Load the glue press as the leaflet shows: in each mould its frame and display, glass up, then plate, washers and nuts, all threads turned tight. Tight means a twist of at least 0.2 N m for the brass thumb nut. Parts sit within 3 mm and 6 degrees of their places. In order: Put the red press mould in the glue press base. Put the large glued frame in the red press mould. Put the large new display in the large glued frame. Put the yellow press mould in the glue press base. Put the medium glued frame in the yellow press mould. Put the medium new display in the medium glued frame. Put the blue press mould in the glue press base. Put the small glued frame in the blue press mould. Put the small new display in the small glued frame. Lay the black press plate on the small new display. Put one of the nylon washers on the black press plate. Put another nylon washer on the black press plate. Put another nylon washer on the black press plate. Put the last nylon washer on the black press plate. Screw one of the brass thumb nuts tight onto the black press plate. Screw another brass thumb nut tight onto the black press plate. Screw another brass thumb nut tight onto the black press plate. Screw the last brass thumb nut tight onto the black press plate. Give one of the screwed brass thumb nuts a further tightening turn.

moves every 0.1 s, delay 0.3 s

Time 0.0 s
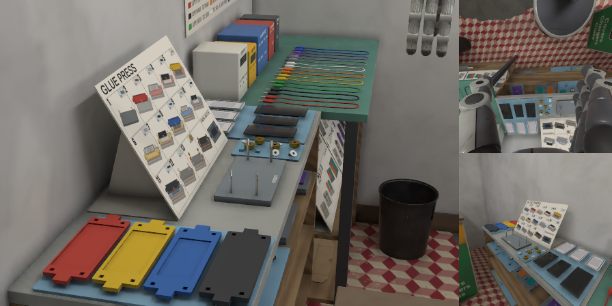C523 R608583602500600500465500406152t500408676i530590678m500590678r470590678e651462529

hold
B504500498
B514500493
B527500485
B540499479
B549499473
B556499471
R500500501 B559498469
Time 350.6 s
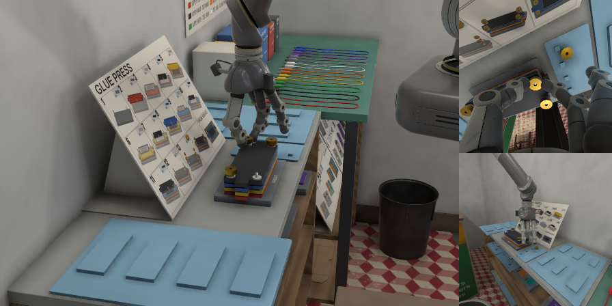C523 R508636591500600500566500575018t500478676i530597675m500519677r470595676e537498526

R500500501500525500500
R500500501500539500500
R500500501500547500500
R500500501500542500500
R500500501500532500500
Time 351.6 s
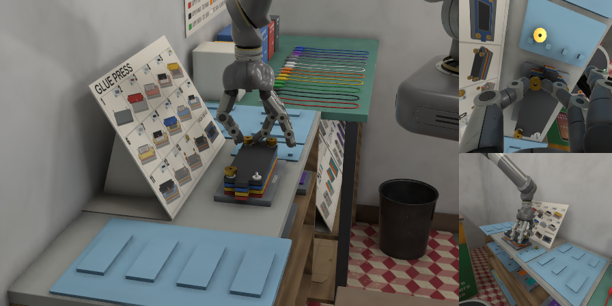C523 R508636591500600500600500498018t500478676i530596676m500520678r470595676e532507516

R500500501500540500500
R500500501500547500500
R500500501500542500500
R500500501500532500500
R500500501500518500500
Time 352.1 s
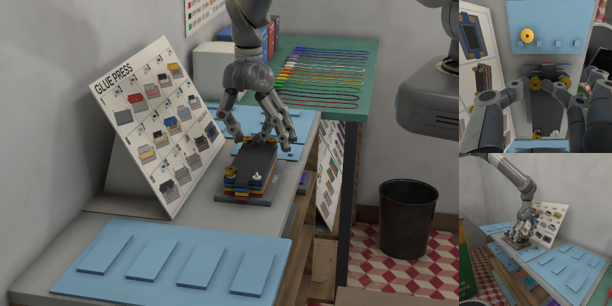C523 R508636591500600500592500461018t500478676i530596676m500520678r470595676e531513511

hold
hold
R500500501500510500500
R500500501500522500500
R500500501500532500500
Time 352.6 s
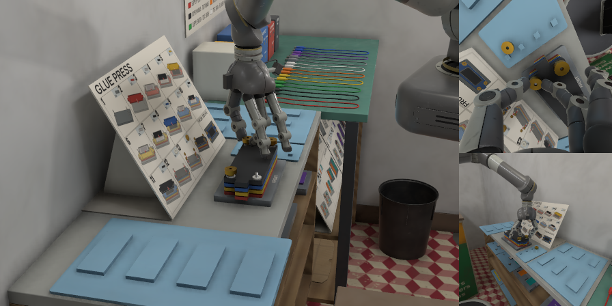C523 R508636591500600500562500422018t500478676i530596676m500520678r470595676e529520507

R500500500500538500500
R500500501500534500500
R500500501500525500500
R502500500500514500500
hold
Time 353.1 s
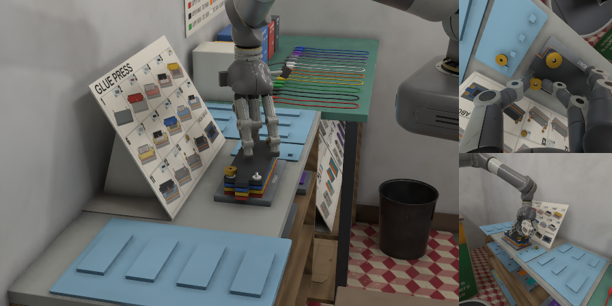C523 R508636591500600500522500402019t500478676i530596676m500520678r470595676e528527503

Rt500519492i500499500m500471486
hold
Rt500514495m500478491
R504499500t500505499i500501500m500492498
R504499500500498499500t500499500m500501500
R503500500500489499500t500498500m500502500
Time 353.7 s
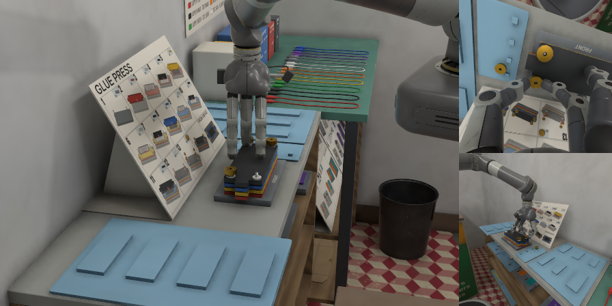C523 R507636591499600500498500400018t500478676i530595676m500519678r470595676e527530502

R503501500501477500500t500497499m500503499
R502501500501464500500t500497499m500503499
R501500500500456500500
R500500500500453500500t500498500i500507496m500501500r500507497e504478513
R501500501500452500500i500516491r500518490
